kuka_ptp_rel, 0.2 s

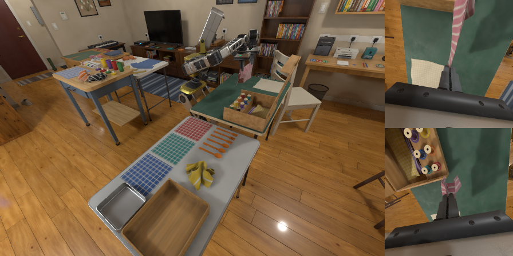R joints 115 11 -83 92 -72 99 -6, 388 23 263, 12 1 -99, -99 1 -12, 2. L joints 111 51 -78 111 108 -105 -27, 389 196 262, 12 -4 -99, -99 1 -12, 2. Torso joints 292. Base. Camera 899 -1179 728, -52 57 -63, 78 63 -7

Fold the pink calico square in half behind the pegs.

R: PTP_REL {A1 -0.60, A2 4.57, A3 -0.22, A4 2.01, A5 -1.78, A6 -0.02, A7 -3.32}
R: GRIP(2.3)
L: PTP_REL {A1 -0.46, A2 -4.83, A3 -0.24, A4 -2.26, A5 -2.13, A6 1.62, A7 1.93}
L: GRIP(0.0)
